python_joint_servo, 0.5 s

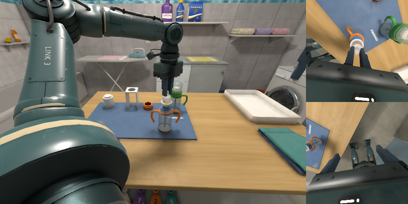R joints 148 2 -121 65 -28 98 -130, 416 -3 368, 0 0 -100, 0 -100 0, 110. L joints -20 132 22 97 128 -82 108, 428 367 210, 0 0 -100, 100 -3 0, 17. Torso joints 320. Base. Head 49 31. Camera 89 68 432, 57 64 -51, 75 -66 0
right.servo_j([2.592, 0.038, -2.107, 1.130, -0.489, 1.717, -2.264])
right.gripper.move(0.110)
left.servo_j([-0.354, 2.303, 0.379, 1.698, 2.239, -1.425, 1.887])
left.gripper.move(0.017)
torso.move(0.320)
base.move(0.000, 0.000, 0.000)
head.move(0.851, 0.540)

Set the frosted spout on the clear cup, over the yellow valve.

left.servo_j([-0.381, 2.285, 0.359, 1.740, 2.207, -1.364, 1.907])
left.gripper.move(0.012)
